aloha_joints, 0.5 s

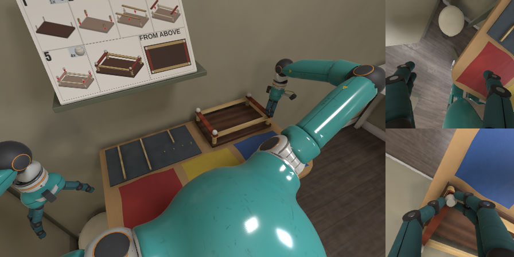R joints 72 127 -65 102 -64 71 62, 353 -579 99, 0 -1 -100, -39 92 -1, 15, tips 0 -17 146, 12 16 147, -12 15 147. L joints 104 114 -55 134 -61 94 -20, 331 330 184, 1 -1 -100, 34 -94 1, 126, tips 0 75 145, 12 -74 147, -12 -74 147. Torso joints 379. Base. Camera -74 147 719, 61 -38 -69, -55 -84 -3
[1.822, 1.992, -0.953, 2.343, -1.073, 1.638, -0.354, 1.00, 0.000, 0.075, 0.145, 0.012, -0.074, 0.147, -0.012, -0.074, 0.147, 1.253, 2.223, -1.143, 1.774, -1.110, 1.240, 1.083, 0.12, 0.000, -0.017, 0.146, 0.012, 0.016, 0.147, -0.012, 0.015, 0.147, 0.379, 0.000, 0.000, 0.000]

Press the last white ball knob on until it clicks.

[1.822, 1.993, -0.954, 2.343, -1.072, 1.637, -0.355, 1.00, 0.000, 0.075, 0.145, 0.012, -0.074, 0.147, -0.012, -0.074, 0.147, 1.255, 2.227, -1.136, 1.773, -1.108, 1.248, 1.082, 0.00, 0.000, -0.014, 0.144, 0.012, 0.012, 0.146, -0.012, 0.012, 0.146, 0.379, 0.000, 0.000, 0.000]
